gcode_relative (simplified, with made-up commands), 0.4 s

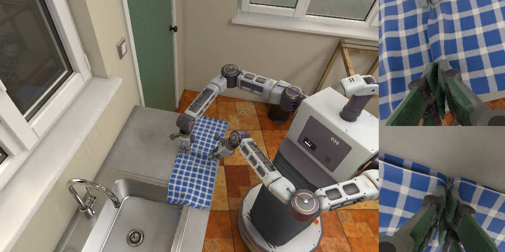R 546 -450 929, 0 0 -100, -69 -72 0, 4. L 441 -331 939, 35 -35 -87, -70 -71 1, 4. Camera 974 276 2090, -35 -56 -75, -85 52 1

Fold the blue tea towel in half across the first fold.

T1 G91 G1 X0.0 Y0.0 Z0.0 A0.0 B0.0 C0.0 S0.0
T2 G91 G1 X-0.1 Y0.4 Z-0.5 A0.2 B0.3 C0.4 S44.2
